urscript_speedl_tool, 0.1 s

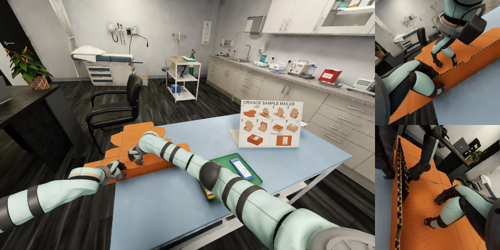R -229 547 421, -1 100 0, -90 -1 44, 44, tips 13 11 104, 18 67 105, 4 68 105. L -245 514 325, 30 94 18, 36 7 -93, 6, tips 14 -33 102, 17 -53 104, 3 -51 104. Base. Head -23 26. Camera 562, 4 58 81, 100 -7 0

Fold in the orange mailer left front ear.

speedl(in_tool([0.000, 0.000, 0.000, 0.00, 0.00, 0.00]), a=5) # right
rq_move(125) # right
set_thumb([-0.006, 0.010, -0.010]) # right
set_index([0.000, 0.000, 0.000]) # right
set_middle([0.000, -0.010, -0.010]) # right
speedl(in_tool([0.000, 0.000, 0.000, 0.00, 0.00, 0.00]), a=5) # left
rq_move(255) # left
set_thumb([-0.010, 0.028, 0.008]) # left
set_index([0.000, -0.014, 0.006]) # left
set_middle([0.000, 0.000, 0.000]) # left
set_base([0.000, 0.000, 0.00])
set_head([0.00, 0.00])
